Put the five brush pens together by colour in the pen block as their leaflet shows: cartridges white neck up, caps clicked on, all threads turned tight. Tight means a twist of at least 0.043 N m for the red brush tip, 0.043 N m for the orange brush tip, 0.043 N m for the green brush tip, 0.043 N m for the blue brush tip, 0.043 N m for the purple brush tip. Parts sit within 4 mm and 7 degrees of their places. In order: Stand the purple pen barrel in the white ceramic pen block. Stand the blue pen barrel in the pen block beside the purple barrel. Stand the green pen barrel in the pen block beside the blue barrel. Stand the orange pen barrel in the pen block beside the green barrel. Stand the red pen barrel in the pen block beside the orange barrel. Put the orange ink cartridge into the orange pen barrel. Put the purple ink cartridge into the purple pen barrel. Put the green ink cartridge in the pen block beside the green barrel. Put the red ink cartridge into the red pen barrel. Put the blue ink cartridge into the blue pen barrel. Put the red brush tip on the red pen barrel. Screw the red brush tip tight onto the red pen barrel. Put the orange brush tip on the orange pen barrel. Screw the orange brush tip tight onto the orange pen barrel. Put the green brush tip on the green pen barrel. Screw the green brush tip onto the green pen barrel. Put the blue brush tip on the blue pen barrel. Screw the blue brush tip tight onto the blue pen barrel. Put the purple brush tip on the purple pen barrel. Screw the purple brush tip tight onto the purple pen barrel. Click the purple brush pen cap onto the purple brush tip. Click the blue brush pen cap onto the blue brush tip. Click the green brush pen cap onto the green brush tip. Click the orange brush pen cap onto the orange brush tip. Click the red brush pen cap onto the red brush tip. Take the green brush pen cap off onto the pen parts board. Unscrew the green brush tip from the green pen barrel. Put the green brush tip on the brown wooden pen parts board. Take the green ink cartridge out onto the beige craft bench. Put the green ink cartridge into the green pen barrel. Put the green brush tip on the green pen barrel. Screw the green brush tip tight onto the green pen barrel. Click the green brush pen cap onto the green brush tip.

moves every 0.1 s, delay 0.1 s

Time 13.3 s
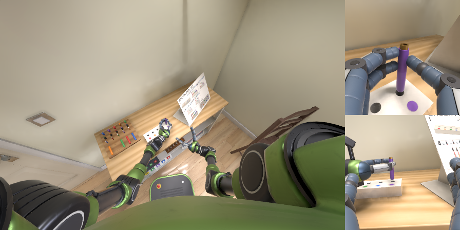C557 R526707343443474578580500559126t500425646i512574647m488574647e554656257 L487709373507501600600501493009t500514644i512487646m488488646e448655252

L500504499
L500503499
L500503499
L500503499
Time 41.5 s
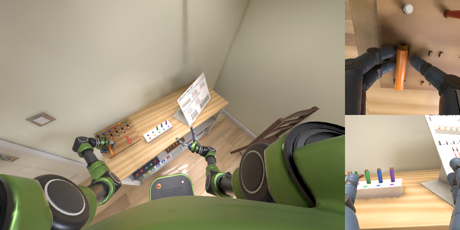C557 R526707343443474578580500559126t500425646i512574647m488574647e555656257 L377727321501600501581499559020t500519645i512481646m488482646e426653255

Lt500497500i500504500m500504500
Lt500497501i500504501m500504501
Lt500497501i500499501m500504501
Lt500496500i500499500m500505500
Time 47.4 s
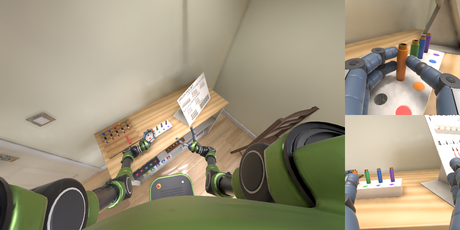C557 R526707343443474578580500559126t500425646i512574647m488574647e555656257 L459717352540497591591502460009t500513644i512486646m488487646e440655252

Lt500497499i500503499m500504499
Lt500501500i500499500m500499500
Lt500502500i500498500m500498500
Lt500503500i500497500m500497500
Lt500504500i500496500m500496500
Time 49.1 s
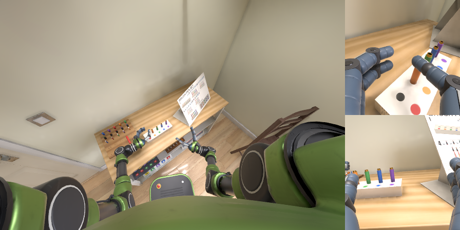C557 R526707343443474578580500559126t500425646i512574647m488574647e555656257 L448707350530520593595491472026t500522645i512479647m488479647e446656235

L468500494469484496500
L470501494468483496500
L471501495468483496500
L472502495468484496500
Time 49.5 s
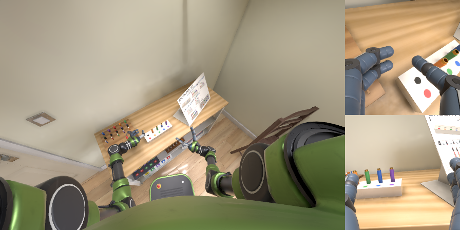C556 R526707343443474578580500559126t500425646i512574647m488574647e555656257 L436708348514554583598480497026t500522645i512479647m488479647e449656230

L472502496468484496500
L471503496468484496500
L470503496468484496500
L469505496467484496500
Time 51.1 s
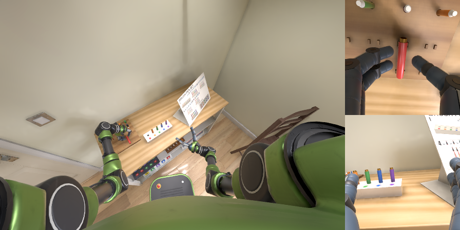C557 R526707342443474578580500559126t500425646i512574647m488574647e555656257 L407721343501600500581499559026t500522645i512479647m488479647e434654257

L500516499
L500512499
L500508499t500496500i500504500m500505500
L500504500i500505500
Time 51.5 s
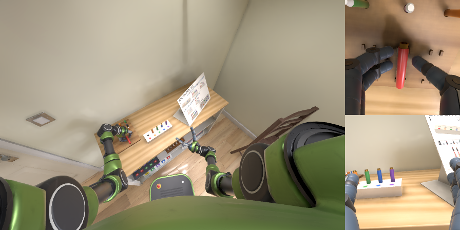C557 R526707342443474578580500559126t500425646i512574647m488574647e555656256 L407726342501600500581499559026t500522645i512479647m488479647e434653258

Lt500495500i500505500m500505500
Lt500495500i500505500m500505500
Lt500495500i500505500m500505500
Lt500495500i500505500m500505500
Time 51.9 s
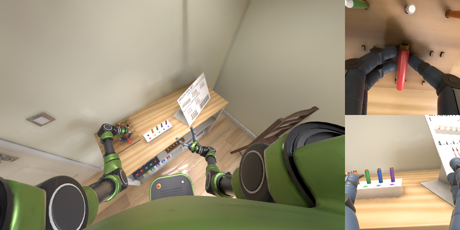C556 R526707343443474578580500559126t500425646i512574647m488574647e555656257 L407727343501600501581499559015t500516645i512485647m488484647e434653259

Lt500501500i500501500m500505500
L501502499t500497499i500503499m500502499
Lt500491496i500507497m500507497
Lt500485494i500511496m500511496
L501500499t500484493i500513495m500512495
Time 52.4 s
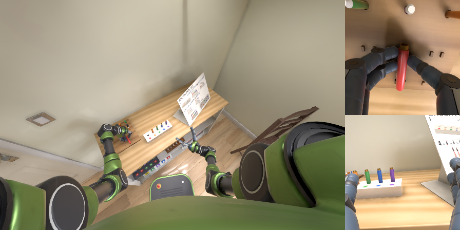C556 R526707343443474578580500559126t500425646i512574647m488574647e555656257 L407727343501600501581499559011t500514645i512486646m488487646e434653258

L501494499
L502486499m500512495
L504477499502501500500
L508472499504502501500t500486494i500511496
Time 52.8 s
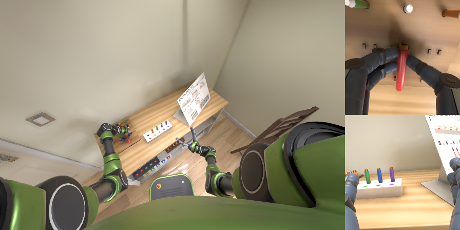C557 R526707342443474578580500559126t500425646i512574647m488574647e555656256 L408724343501600501581499559009t500513645i512487646m488487646e434653258

L514473498510505501500
L520477498516508502500
L526482498523512502500
L528485498528514503500
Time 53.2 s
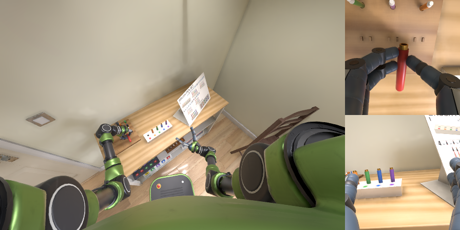C557 R526707342443474578580500559126t500425646i512574647m488574647e555656256 L413715343499599515585493552009t500513645i512487646m488487646e438655251

L528488498531515504500
L527490498532516504500
L526492499532516504500
L525493499533516503500
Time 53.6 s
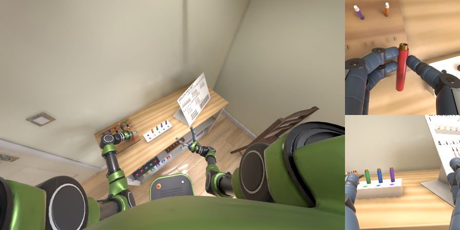C557 R526707343443474578580500559126t500425646i512574647m488574647e555656257 L422711343501589546593482533009t500513645i512487646m488487646e446656236

L524495499533516503500
L524495499533516504500
L524495499533516504500
L525495499533517504500
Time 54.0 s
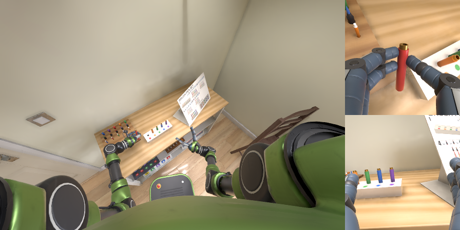C556 R526707343443474578580500559126t500425646i512574647m488574647e555656257 L432708344512559580598479501009t500513645i512487646m488487646e451655228

L526495500533517504500
L527495501532516504500
L529496501530515503500
L529498501527514503500
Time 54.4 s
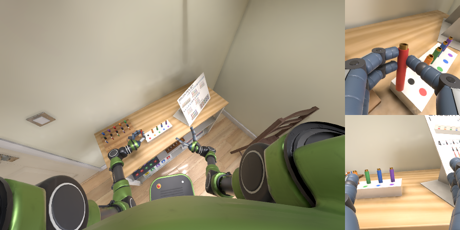C556 R526707343443474578580500559126t500425646i512574647m488574647e555656257 L442705345528524593596489474009t500513645i512487646m488487646e450656230

L523505501522511503500
L514511500516508502500
L507510500509505501500
L502505499
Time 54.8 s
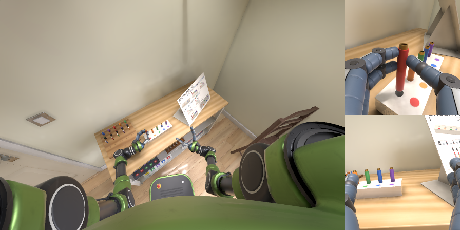C557 R526707343443474578580500559126t500425646i512574647m488574647e555656257 L450707345539501592592500461009t500513645i512487646m488487646e445656238

hold
hold
hold
L500503500
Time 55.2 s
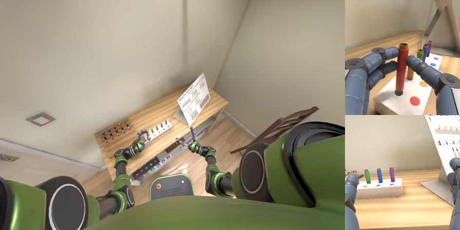C557 R526707343443474578580500559126t500425646i512574647m488574647e555656257 L450708345540500591591501460009t500513645i512487646m488487646e444656240

L500506501
L500507501
L500505500
L500504499
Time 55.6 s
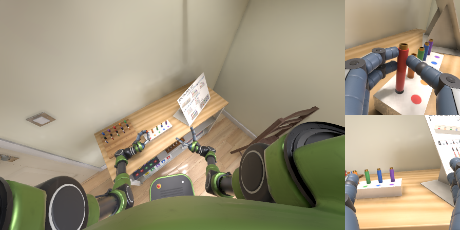C557 R526707343443474578580500559126t500425646i512574647m488574647e555656257 L450710346540500591591501460009t500513645i512487646m488487646e443656242

L500503499
L500503499
L500503499
hold
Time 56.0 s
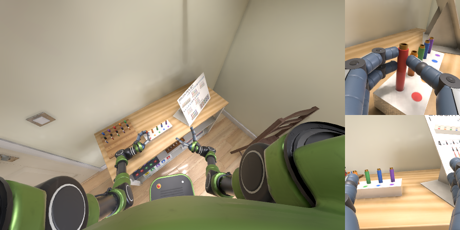C557 R526707343443474578580500559126t500425646i512574647m488574647e555656257 L450711346540500591591501460009t500513645i512487646m488487646e442656243

hold
hold
L500502499501500499500
L499506498503500499500
L499509498503500499500t500487495m500513495
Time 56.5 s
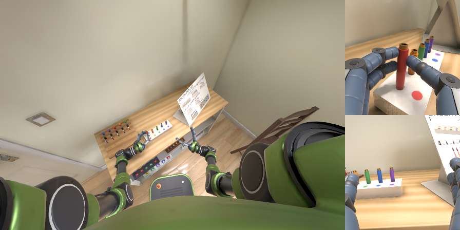C557 R526707343443474578580500559126t500425646i512574647m488574647e555656257 L450712346540499591591501460009t500513645i512487646m488487646e442656244

L499511498502500499500
L500510499
L501509499
L501506499
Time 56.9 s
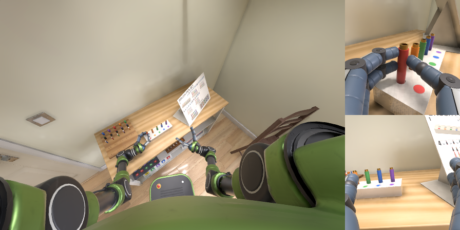C557 R526707343443474578580500559126t500425646i512574647m488574647e555656257 L450715345540496591591501460009t500513645i512487646m488487646e439655249

L500504499t500489496i500508497m500509496
L500502499t500496499i500503499m500503499
Lt500501500i500499500m500499500
Lt500502500i500498500m500498500
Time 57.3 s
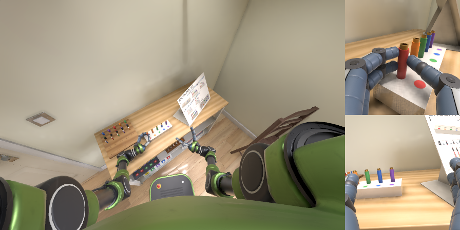C557 R526707343443474578580500559126t500425646i512574647m488574647e555656257 L450718345540496591591501460009t500514645i512487646m488487646e438655251

Lt500503500i500497500m500497500
Lt500504500i500496500m500496500
Lt500504500i500496500m500495500
Lt500503500
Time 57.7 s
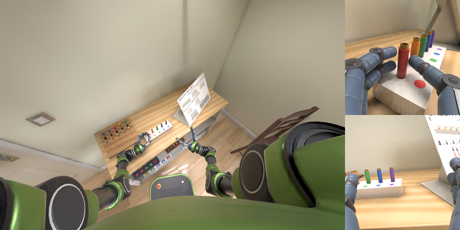C557 R526707343443474578580500559126t500425646i512574647m488574647e555656257 L450718345540496591591501460018t500518645i512483646m488483646e438655251

Lt500502500i500498500
hold
R499500499 L500498499t500499500m500501500
R492500499 L500490499t500499500m500501500
R482500499 L499481499
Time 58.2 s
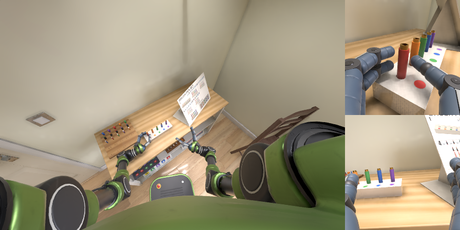C557 R526708343443474578580500559126t500425646i512574647m488574647e555656257 L450718345540496591591501460022t500520645i512481646m488481646e438655251

R472500498 L495473501498499500500
R464501498 L490471502495499501500i500501500
R455502497 L483475505489497503500
R448503498 L476482508483496505500
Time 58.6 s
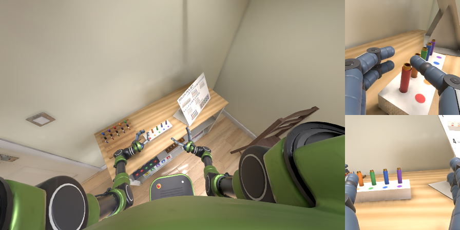C556 R515708343443474578581500559126t500425646i512574647m488574647e554656255 L448709346540501592592500460022t500520645i512481646m488481646e442656243

R444503498 L471489510476494507500
R444502498 L469493512471493508500
R448502497 L470495511468492509500
R455502497 L471496511467492509500
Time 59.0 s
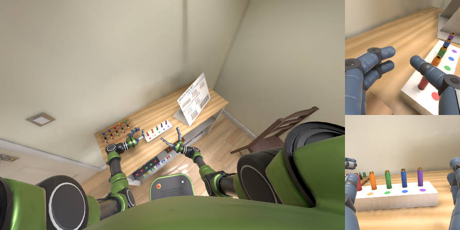C557 R495709343443474578581500559126t500425646i512574647m488574647e554656256 L437706350532533589594497467021t500520645i512481646m488481646e445656238

R464502498 L472498511467492509500
R472501498 L473499511466492509500
R483500499 L474499512466492510500
L474500512466492510500
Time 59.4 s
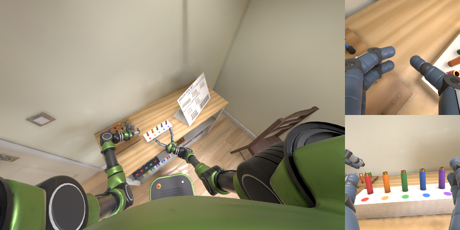C557 R482709342443474578581500559126t500425646i512574647m488574647e551656261 L427706354518570569598497478021t500520645i512481646m488481646e442656243

L473501513466492510500
L472502513466492509500
L471504514468493509500
L471507513471494508500
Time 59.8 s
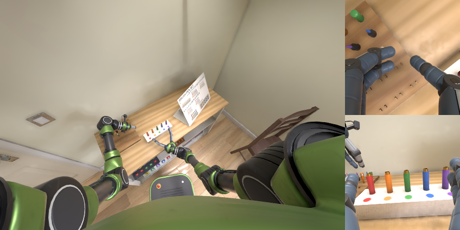C557 R481709342443474578581500559126t500425646i512574647m488574647e551656261 L418707358504592540599501487021t500520645i512481646m488481646e435653260

L478513510476495507500
L486516506482496505500
L494513502489497503500
hold
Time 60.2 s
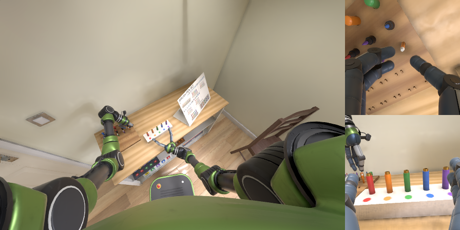C557 R481710342443474578580500559126t500425646i512574647m488574647e551656261 L408713361494600507600507493021t500520645i512481646m488481646e428646278

L501500498499500501500
L501499498
hold
hold
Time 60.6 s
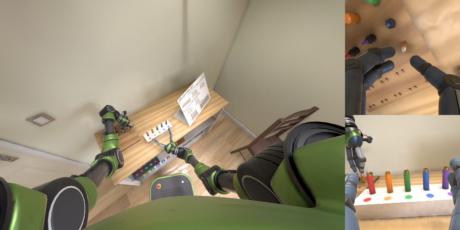C557 R481709342443474578580500559126t500425646i512574647m488574647e551656261 L408714361493600505599508493021t500520645i512481646m488481646e427644280

hold
R500500501
hold
hold
R501499500
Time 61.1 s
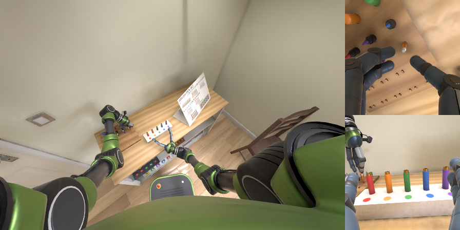C557 R481710342443474578580500559126t500425646i512574647m488574647e551656261 L408714361493600505599508493021t500520645i512481646m488481646e427644280

hold
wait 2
L501507499
L501515499
L501517499
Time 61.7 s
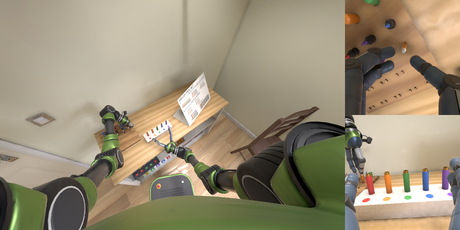C557 R481710342443474578580500559126t500425646i512574647m488574647e551656262 L408715361493600505599507493021t500520645i512481646m488481646e427644280

L501513499
L501507500
L501502499501500500500
hold
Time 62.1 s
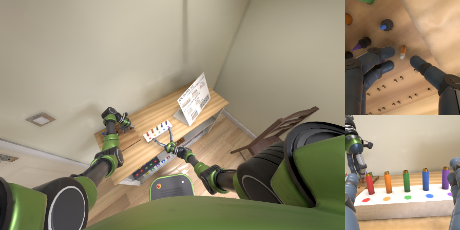C557 R481710342443474578580500559126t500425646i512574647m488574647e551656261 L408720361493600505599507493021t500520645i512481646m488481646e427644281

L500499499t500496500i500504500m500504500
Lt500495500
Lt500495500i500504500m500505500
Lt500495500i500504500m500505500
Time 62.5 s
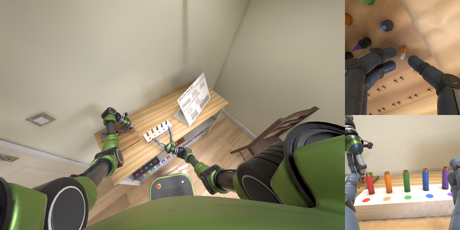C557 R481710342443474578580500559126t500425646i512574647m488574647e551656262 L408720361493600505600507493014t500516645i512484646m488484646e427644281

Lt500495500i500504500m500505500
Lt500495500i500504500m500505500
Lt500495500i500505500m500505500
Lt500495500i500505500m500505500
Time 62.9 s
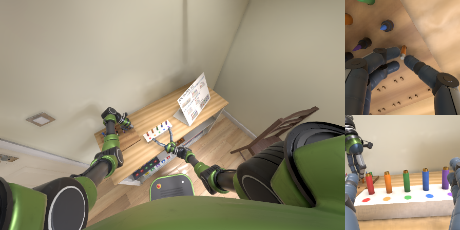C557 R481710342443474578580500559126t500425646i512574647m488574647e551656262 L408720361493600505600507493004t500510645i512489646m488490647e427644281

L501498499t500496500i500505500m500505500
L501492499t500497499i500502499m500501499
L501484499t500493496i500506497m500504498
L503474499t500489494i500510495m500506496
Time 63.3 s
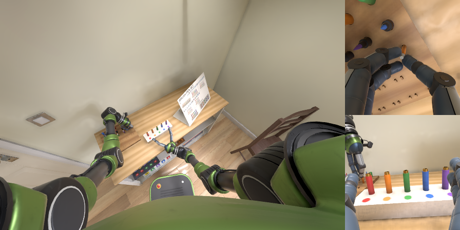C557 R481710342443474578580500559126t500425646i512574647m488574647e551656262 L408719361493600505600507493000t500508646i512490647m488494646e427644281

L508468498t500489494i500511495m500507497
L520464495500502501500i500512494
L533465493500505501500t500491496
L547469490501507501500
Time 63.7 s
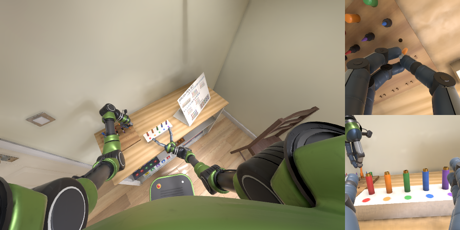C557 R481710342443474578580500559126t500425646i512574647m488574647e551656262 L413707360492600506599508492000t500505644i512490647m488497644e429646278

L556472489501509501500i500512495
L561477488501509501500
L563480488501509501500
L561484488501507501500
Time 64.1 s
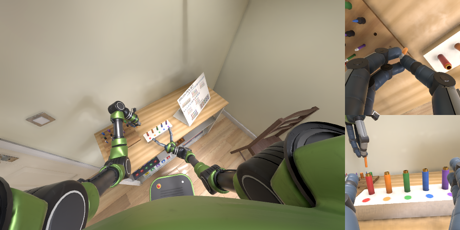C557 R481710342443474578580500559126t500425646i512574647m488574647e551656262 L432698357491599508598510482000t500505644i512490646m488497644e437649272

L557488489
L550495490500502500500
L542502492t500493497i500511496m500503499
L532507494t500494498i500510496m500502499
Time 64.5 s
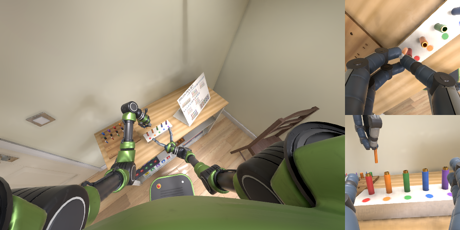C557 R481710342443474578580500559126t500425646i512574647m488574647e550656262 L452694353490599509597512477000t500505644i512490646m488497645e443652267

L523509495t500498499i500507497m500499500
L513507497
Lt500497499
hold
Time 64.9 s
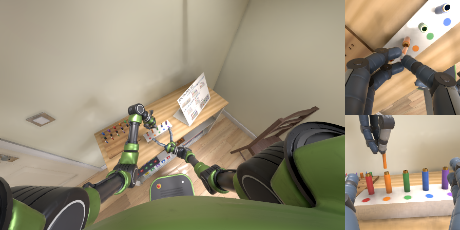C557 R481710342443474578580500559126t500425646i512574647m488574647e550656262 L460697352491599509597511476000t500507645i512490646m488496645e445652265

hold
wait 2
L500499498
hold
hold
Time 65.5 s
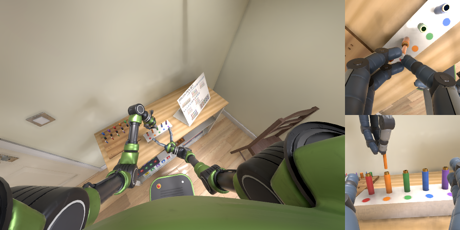C557 R481710342443474578580500559126t500425646i512574647m488574647e550656262 L460697352491599509597511476000t500507645i512491646m488496645e446652265

hold
L500501499
L499503500
L499504500
L500503500
L500502499
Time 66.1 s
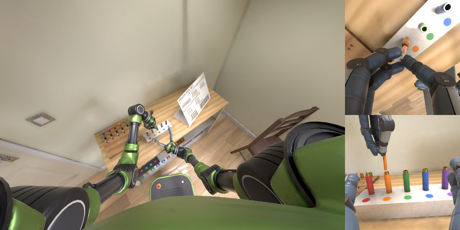C557 R481710342443474578580500559126t500425646i512574647m488574647e550656262 L460698352491599509597511476000t500507645i512491646m488496645e445652265

L500502499
L500503498
hold
hold
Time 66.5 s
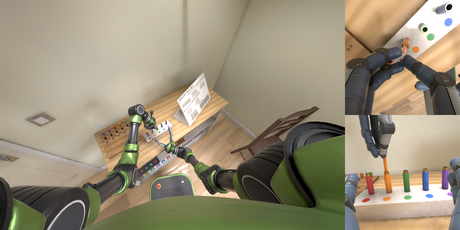C557 R481710342443474578580500559126t500425646i512574647m488574647e550656262 L460699352491599509597511476000t500507645i512491646m488496645e445652265

hold
L501504499501500500500
L501508498502500500500
L500512498503500500500
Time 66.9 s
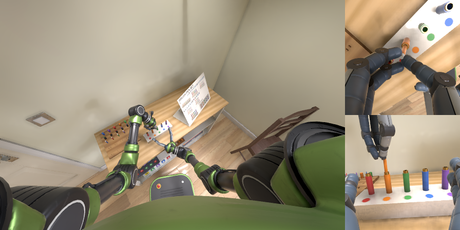C557 R481710342443474578580500559126t500425646i512574647m488574647e550656262 L460700352491599510597511476000t500507645i512491646m488496645e446652265

L500514498503500501500
L500515498
L501514498
L500510499501500500500
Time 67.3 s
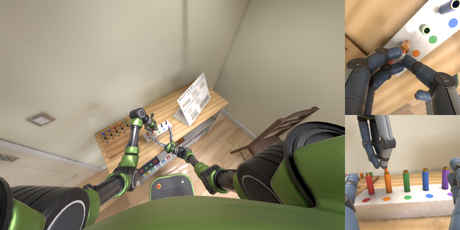C557 R481710342443474578580500559126t500425646i512574647m488574647e550656262 L460706351490599513596513477000t500507645i512491646m488496645e446653262

L500506499t500497499i500505498
L500503499t500499500i500502500
Lt500501500i500499500m500499500
Lt500502500i500498500m500497500
